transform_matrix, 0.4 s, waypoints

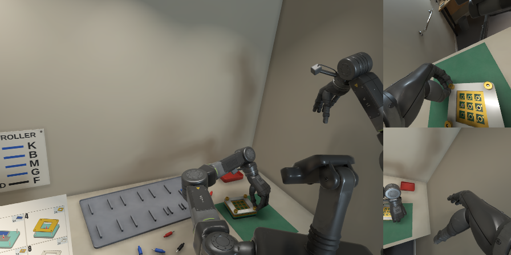R 545 -87 1294, 0 0 -100, 100 -1 0, 96, tips 15 -12 123, 21 106 124, 4 106 125, -13 107 122, -28 104 102. L 546 61 849, -1 -2 -100, 58 81 -2, 1, tips 11 -40 123, 24 -59 126, 6 -52 123, -10 -43 56, -22 -42 51. Base. Camera -459 280 1599, 92 9 -39, 14 -99 10
right matrix: 0.006 1.000 0.003 0.545 1.000 -0.006 0.001 -0.087 0.001 0.003 -1.000 1.294; gripper: 0.096; thumb: 0.015 -0.012 0.123; index: 0.021 0.106 0.124; middle: 0.004 0.106 0.125; ring: -0.013 0.107 0.122; little: -0.028 0.104 0.102
left matrix: -0.812 0.584 -0.010 0.546 0.584 0.811 -0.022 0.061 -0.004 -0.024 -1.000 0.849; gripper: 0.001; thumb: 0.011 -0.040 0.123; index: 0.024 -0.059 0.126; middle: 0.006 -0.052 0.123; ring: -0.010 -0.043 0.056; little: -0.022 -0.042 0.051
base: 0.000 0.000 0.000

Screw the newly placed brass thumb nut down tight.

right matrix: 0.006 1.000 0.002 0.545 1.000 -0.006 0.000 -0.086 0.000 0.002 -1.000 1.294
left matrix: -0.814 0.580 -0.006 0.546 0.580 0.814 -0.013 0.063 -0.002 -0.014 -1.000 0.848; gripper: 0.000; thumb: 0.014 -0.046 0.122; index: 0.023 -0.050 0.123; middle: 0.005 -0.051 0.122
